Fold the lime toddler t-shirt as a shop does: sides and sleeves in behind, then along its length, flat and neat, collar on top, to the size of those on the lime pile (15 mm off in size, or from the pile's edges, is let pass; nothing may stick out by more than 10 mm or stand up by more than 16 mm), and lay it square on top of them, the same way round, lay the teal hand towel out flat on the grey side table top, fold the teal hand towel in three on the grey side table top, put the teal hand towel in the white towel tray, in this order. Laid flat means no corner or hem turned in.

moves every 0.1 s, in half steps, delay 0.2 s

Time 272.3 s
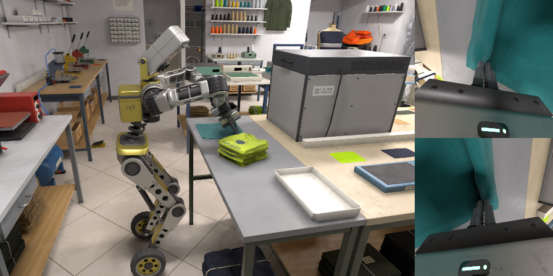C521 R548642628552585512583447519004e514561558 L537642675552585512417553481004e473575728

R515504503502500493500 L515504503502500496500
R518502503e502500509 L518504506502500496500
R521502504502500496500 L518504506501500494500
R521502504502500496500 L519502505501500494500
R518504503500500497500 L519502505
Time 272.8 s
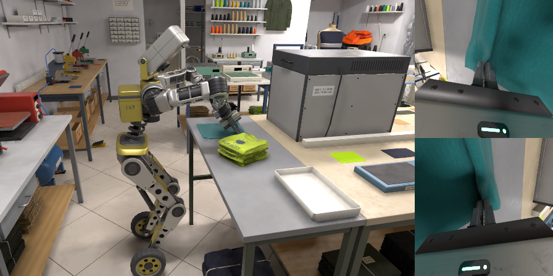C521 R551643629558581513579441517004e514562559 L541643676557581513421559483004e474577727

R515502503500500497500 L515502503502500499500
R510502502 L510502502
R506502501
hold
hold
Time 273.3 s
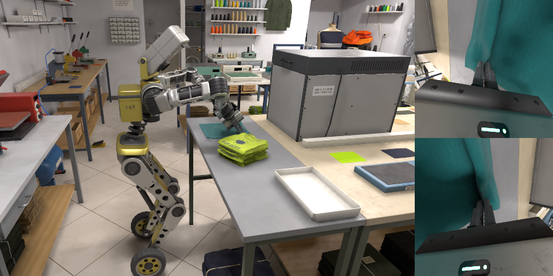C521 R556643630560579514577439517004e515563560 L545643677559579514423561483004e475577726

L503500500499500498500
R503500500499500498500 L503498500
R504496502 L504496502
R506494501 L505492503
R508494501 L508494504499498498500
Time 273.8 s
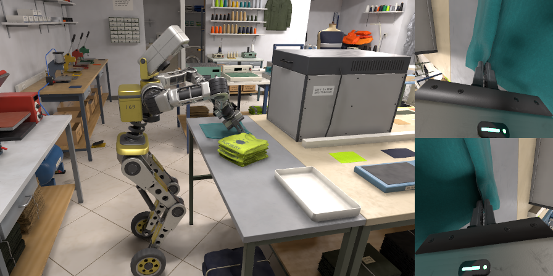C521 R556643630560579514577438517004e515563560 L545643677560579513423561483004e475577727

R510496502499500498500 L510496502
R513498503 L513498503
R515500503 L515498503
R519500505 L518500503
R521500506 L521500504
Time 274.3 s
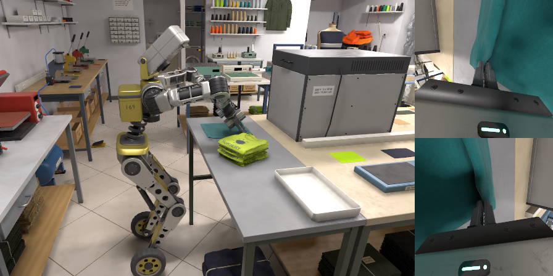C521 R559641630561579513577438518004e515563561 L548641678560579514423562482004e475577727

R522498505 L522500505
R519498505 L521500504e505498493
R514500504 L515500503e503494495
R510500502 L510498502
R506500501 L504500502502500499500
